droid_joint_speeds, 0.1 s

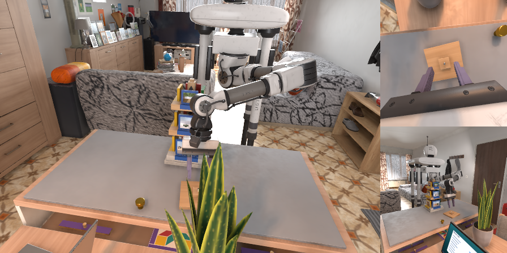R joints -44 106 98 113 93 73 -78, 743 -81 99, 25 4 -97, 14 -99 -1, 50. Torso joints 675. Base. Camera 1321 -32 568, -88 -13 -46, -16 99 3

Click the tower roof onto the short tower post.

[-0.02, -0.04, 0.04, 0.05, 0.09, -0.07, -0.03, 0.55, 0.000, 0.000, 0.000, 0.00]
